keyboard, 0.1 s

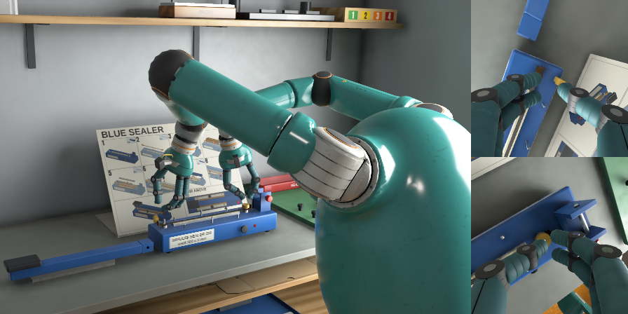R 39 468 1464, 27 94 19, 95 -30 10, 3, tips 0 -11 146, 12 9 147, -12 10 146. L -169 455 1335, -32 94 8, -75 -30 58, 17, tips 0 18 146, 12 -17 147, -12 -16 147. Base. Camera 578, 1 24 97, 100 -2 0

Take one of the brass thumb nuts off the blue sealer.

R> f1 x1 L> x1
